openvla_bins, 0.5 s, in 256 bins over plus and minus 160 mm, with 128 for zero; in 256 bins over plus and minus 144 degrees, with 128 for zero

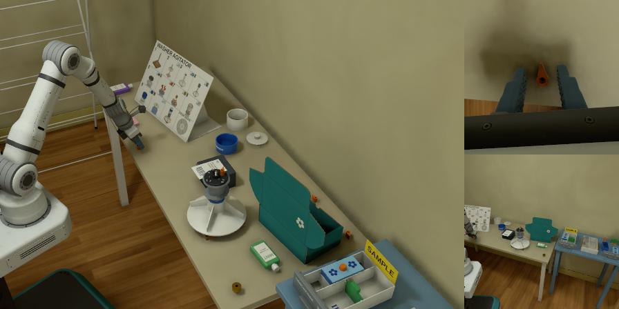R -386 -45 2262, 28 60 75, 59 51 -63, 34. Base. Camera 1409, 1 -78 -62

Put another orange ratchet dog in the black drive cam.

128 129 129 128 128 128 16 128 128 128
